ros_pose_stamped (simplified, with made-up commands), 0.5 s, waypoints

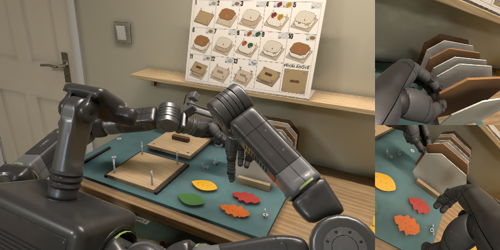R 443 -265 162, 0 0 -100, 100 0 0, 60, tips 15 9 125, 24 84 125, 7 84 125, -10 41 66, -21 39 59. L 647 -175 121, 0 -84 -54, -100 0 0, 0, tips 15 -39 124, 23 -53 125, 7 -53 126, -10 -40 61, -21 -40 55. Base. Camera -238 -512 578, 80 46 -39, 49 -87 -1
right_pose: {position: {x: 0.4429, y: -0.2647, z: 0.1619}, orientation: {x: 0.707, y: 0.707, z: -0.002, w: 0.001}}
right_gripper: {position: 0.0599}
right_thumb: {thumb_x: 0.0152, thumb_y: 0.0093, thumb_z: 0.1246}
right_index: {index_x: 0.0235, index_y: 0.0842, index_z: 0.1253}
right_middle: {middle_x: 0.0067, middle_y: 0.0844, middle_z: 0.1254}
right_ring: {ring_x: -0.0096, ring_y: 0.0405, ring_z: 0.0664}
right_little: {little_x: -0.0207, little_y: 0.0388, little_z: 0.0594}
left_pose: {position: {x: 0.6468, y: -0.1748, z: 0.1214}, orientation: {x: 0.619, y: -0.621, z: 0.339, w: 0.340}}
left_gripper: {position: 0.0000}
left_thumb: {thumb_x: 0.0154, thumb_y: -0.0386, thumb_z: 0.1237}
left_index: {index_x: 0.0228, index_y: -0.0525, index_z: 0.1247}
left_middle: {middle_x: 0.0072, middle_y: -0.0526, middle_z: 0.1255}
left_ring: {ring_x: -0.0095, ring_y: -0.0400, ring_z: 0.0606}
left_little: {little_x: -0.0211, little_y: -0.0395, little_z: 0.0553}
base: {forward: 0.0000, left: 0.0000, turn_left: 0.000}

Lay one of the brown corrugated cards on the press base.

right_pose: {position: {x: 0.4426, y: -0.2650, z: 0.1616}, orientation: {x: 0.707, y: 0.707, z: -0.002, w: 0.001}}
right_gripper: {position: 0.0603}
right_thumb: {thumb_x: 0.0153, thumb_y: 0.0084, thumb_z: 0.1245}
right_index: {index_x: 0.0237, index_y: 0.0848, index_z: 0.1253}
right_ring: {ring_x: -0.0097, ring_y: 0.0398, ring_z: 0.0662}
right_little: {little_x: -0.0212, little_y: 0.0388, little_z: 0.0591}
left_pose: {position: {x: 0.6469, y: -0.0824, z: 0.1531}, orientation: {x: 0.619, y: -0.622, z: 0.339, w: 0.340}}
left_thumb: {thumb_x: 0.0173, thumb_y: -0.0561, thumb_z: 0.1168}
left_index: {index_x: 0.0213, index_y: -0.0448, index_z: 0.1216}
left_middle: {middle_x: 0.0050, middle_y: -0.0429, middle_z: 0.1203}
left_ring: {ring_x: -0.0095, ring_y: -0.0410, ring_z: 0.0567}
left_little: {little_x: -0.0212, little_y: -0.0406, little_z: 0.0525}
base: {forward: -0.0001, left: 0.0004, turn_left: 0.000}
